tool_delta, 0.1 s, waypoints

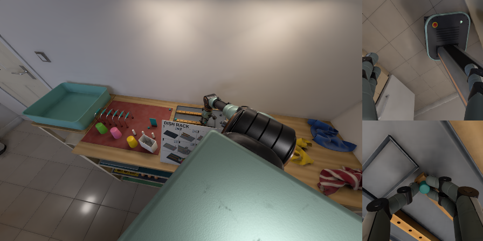R 190 774 610, 0 100 0, -75 0 -66, 10, tips 0 -13 146, 12 13 146, -12 13 147. L -239 734 -216, 6 100 -1, 75 -4 66, 126, tips 0 75 145, 12 -74 147, -12 -74 147. Base. Head -50 51. Camera 1682, 0 78 63, 100 0 0

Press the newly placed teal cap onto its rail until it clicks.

R500499500500501500490t500503499i500498499m500497499 L500500500501501500500 B501500500 E504500
